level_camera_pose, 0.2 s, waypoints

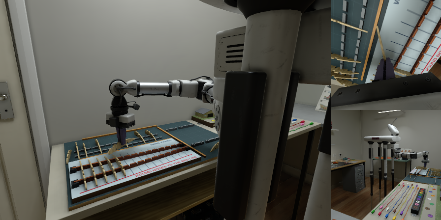R -180 299 682, 0 100 1, 89 1 -45, 3. Base. Camera 388, 0 24 97, 100 0 0
R455575421500600501589501455003 B500500500

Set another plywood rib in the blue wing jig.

R458575413500600500600500493000
